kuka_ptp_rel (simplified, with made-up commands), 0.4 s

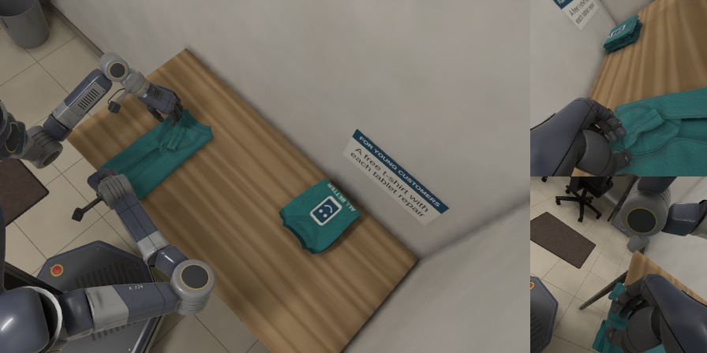R joints 1 70 -105 99 71 -47 -6, 240 141 872, 2 -8 -100, -29 95 -8, 19, tips 15 29 125, 21 63 125, 4 64 125, -13 64 122, -28 66 109. L joints 62 24 -38 91 51 -86 -55, 476 317 874, 7 -6 -100, -79 61 -9, 19, tips 15 -30 124, 21 -64 125, 4 -63 126, -13 -64 121, -27 -66 109. Torso joints 613. Base. Camera 351 -410 2163, 24 32 -92, 91 -40 10

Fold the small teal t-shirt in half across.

R: PTP_REL {A1 2.78, A2 -0.03, A3 -0.98, A4 2.39, A5 -1.97, A6 -0.24, A7 1.81}
R: GRIP(19.2)
L: PTP_REL {A1 -2.55, A2 0.12, A3 -0.87, A4 0.07, A5 -0.39, A6 0.96, A7 1.49}
SET_base({forward 1.6, left 5.9, turn_left 1.44})
